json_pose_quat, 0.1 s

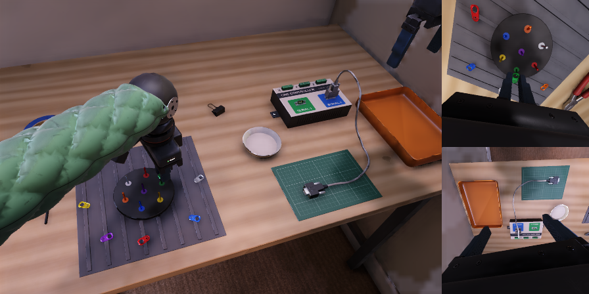R 675 -453 287, 0 0 -100, 0 100 0, 110. L 800 43 53, 0 0 -100, 100 6 0, 14. Camera 399 159 622, 54 -35 -76, -49 -87 5
{"right": {"position": [0.675, -0.453, 0.287], "rotation": [0.001, 0.000, -1.000, -0.001], "gripper": 0.110}, "left": {"position": [0.800, 0.043, 0.053], "rotation": [0.002, 0.687, 0.727, -0.001], "gripper": 0.014}}

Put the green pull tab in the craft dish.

{"right": {"position": [0.675, -0.453, 0.288], "rotation": [0.000, 0.000, -1.000, 0.000]}, "left": {"position": [0.800, 0.029, 0.078], "rotation": [0.001, 0.687, 0.727, -0.001], "gripper": 0.011}}
